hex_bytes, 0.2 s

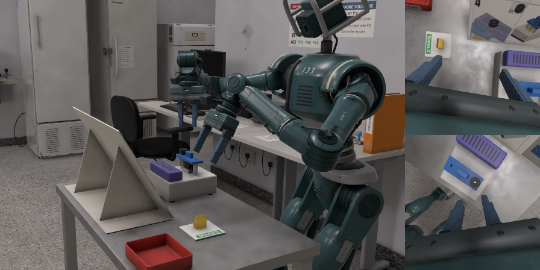R -45 292 1475, 0 97 -25, -97 6 23, 34. L 12 328 1232, -44 88 -18, -39 -1 92, 110. Base. Camera 503, 0 22 98, 100 -1 0

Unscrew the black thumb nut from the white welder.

8A48218F078466A866B18800800800800800800000800800800
